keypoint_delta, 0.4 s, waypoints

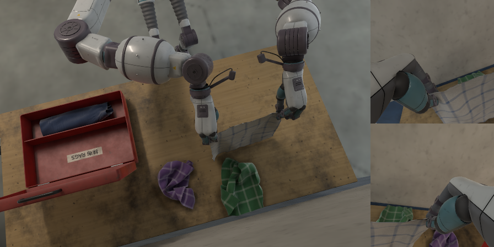R 63 927 238, 21 95 -22, -13 -19 -97, 0, tips 23 51 154, 29 66 156, 7 58 153. L 303 928 317, -8 97 -24, -36 20 91, 0, tips 21 -48 153, 30 -63 155, 5 -58 153. Base. Camera 2020, -3 96 29, 100 4 0

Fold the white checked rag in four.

R490536542498500490498498490t503533485i500476489m500493495 L487538543503498490502496490t504468486i498524489m501507496 B500500500
